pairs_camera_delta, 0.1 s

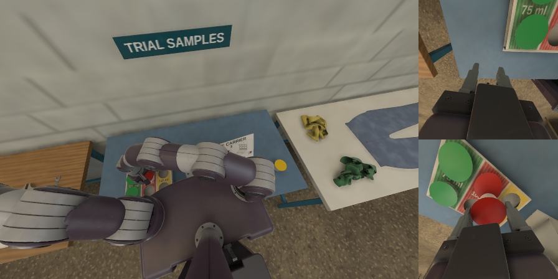R -356 210 796, -1 48 88, 53 -74 41, 74. L -536 362 713, 0 48 88, 100 -4 2, 42. Base. Camera 926, 0 -48 -88

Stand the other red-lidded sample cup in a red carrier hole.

R: position x=-2 y=+9 z=-5 rotation rx=+0.0 ry=+0.2 rz=+0.2 grip=-5 | L: position x=+0 y=+0 z=+0 | base forward=+0 left=+0 turn_left=+0.0
